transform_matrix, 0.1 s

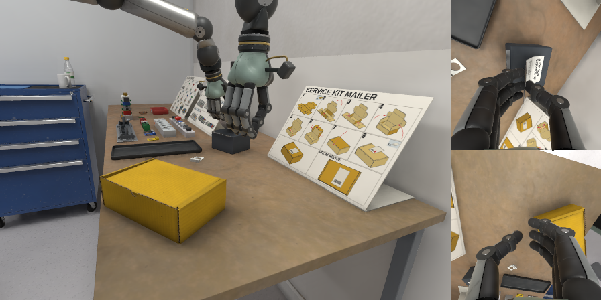R 552 -148 198, 0 0 -100, -99 -11 0, 10, tips 0 -15 145, 23 13 147, 0 13 146, -23 13 146. L 766 250 145, 36 7 -93, 91 19 37, 0, tips 0 6 143, 23 -11 147, 0 -7 143, -23 -12 147. Base. Camera 220 -528 310, 55 77 -31, 82 -57 3
right matrix: 0.105 -0.994 0.001 0.552 -0.994 -0.105 -0.002 -0.148 0.002 -0.001 -1.000 0.198; gripper: 0.010; thumb: 0.000 -0.015 0.145; index: 0.023 0.013 0.147; middle: 0.000 0.013 0.146; ring: -0.023 0.013 0.146
left matrix: -0.202 0.911 0.360 0.766 0.979 0.191 0.068 0.250 -0.007 0.366 -0.931 0.145; gripper: 0.000; thumb: 0.000 0.006 0.143; index: 0.023 -0.011 0.147; middle: 0.000 -0.007 0.143; ring: -0.023 -0.012 0.147
base: 0.000 0.000 0.000

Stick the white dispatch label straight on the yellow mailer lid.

right matrix: 0.105 -0.994 0.000 0.551 -0.994 -0.105 -0.001 -0.148 0.001 0.000 -1.000 0.198; index: 0.023 0.013 0.146
left matrix: -0.202 0.911 0.361 0.776 0.979 0.191 0.068 0.252 -0.007 0.367 -0.930 0.159; thumb: 0.000 -0.009 0.135; middle: 0.000 0.011 0.134
